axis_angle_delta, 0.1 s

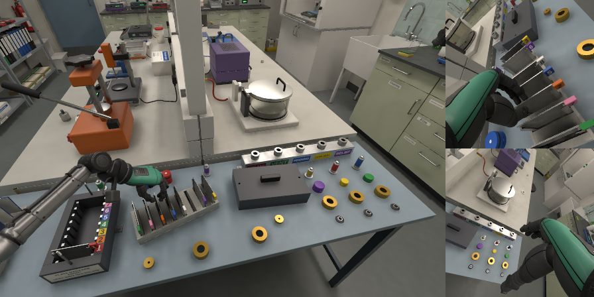R 428 -415 548, 0 0 -100, 100 0 0, 96, tips 15 -12 123, 21 106 124, 4 106 125, -13 107 122, -28 104 102. L 495 193 90, 1 0 -100, -45 89 -1, 8, tips 15 -35 124, 24 -59 125, 6 -58 126, -10 -40 66, -22 -39 59. Base. Head -2 41. Camera 85 -3 649, 75 -3 -66, -4 -100 0

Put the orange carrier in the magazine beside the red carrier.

right position: 0.0 0.0 0.0
left position: 0.0 0.0 0.0; gripper: 0.3; thumb: 0.0 -0.3 0.1; index: 0.0 0.5 0.0; middle: 0.0 0.5 0.0; ring: 0.0 0.0 -0.1; little: 0.0 0.0 0.0
base: 0.0 0.0 0.0
